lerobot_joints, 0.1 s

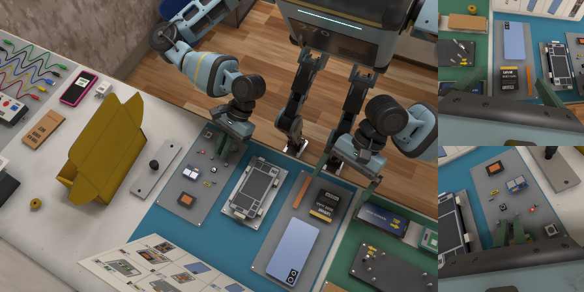R joints 96 34 -80 120 -148 99 91, 531 -140 879, 62 -13 -77, -21 -98 0, 11. L joints 78 43 -42 130 -136 96 47, 523 189 960, 62 -14 -77, -22 -98 0, 110. Torso joints 389. Base. Camera 927 204 1836, -37 -33 -87, -50 86 -11
{"right_j1.pos": 95.7, "right_j2.pos": 33.9, "right_j3.pos": -80.2, "right_j4.pos": 120.3, "right_j5.pos": -147.7, "right_j6.pos": 98.8, "right_j7.pos": 90.5, "right_grip.pos": 10, "left_j1.pos": 77.7, "left_j2.pos": 42.7, "left_j3.pos": -42.4, "left_j4.pos": 129.7, "left_j5.pos": -136.4, "left_j6.pos": 95.6, "left_j7.pos": 47.5, "left_grip.pos": 100, "t1.pos": 389.3, "forward.pos": 0.0, "left.pos": 0.0, "turn_left.pos": 0.0}

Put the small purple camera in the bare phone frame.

{"right_j1.pos": 100.3, "right_j2.pos": 33.3, "right_j3.pos": -80.7, "right_j4.pos": 120.0, "right_j5.pos": -143.4, "right_j6.pos": 98.6, "right_j7.pos": 90.0, "right_grip.pos": 9, "left_j1.pos": 77.8, "left_j2.pos": 42.8, "left_j3.pos": -42.3, "left_j4.pos": 129.7, "left_j5.pos": -136.3, "left_j6.pos": 95.6, "left_j7.pos": 47.5, "left_grip.pos": 100, "t1.pos": 389.0, "forward.pos": 0.0, "left.pos": 0.2, "turn_left.pos": 0.0}
